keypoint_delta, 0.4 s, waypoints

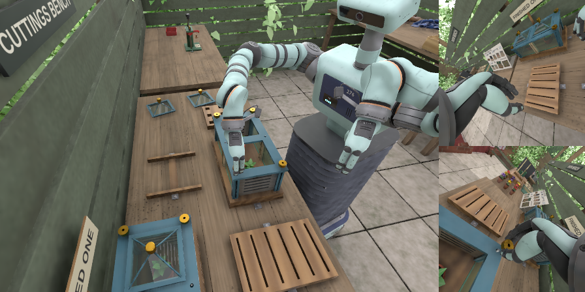R 48 499 433, 0 100 1, 3 1 -100, 17, tips 13 25 104, 20 54 105, 6 55 105. L 289 398 352, 0 100 0, 48 0 88, 17, tips 13 -24 105, 20 -54 105, 5 -54 105. Base. Camera 690, -1 69 72, 100 1 0

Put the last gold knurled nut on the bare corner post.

R499500503500501485499501514t501511497i499493498m500494497 L500500500t500500500i500500500m500500500 B500500500
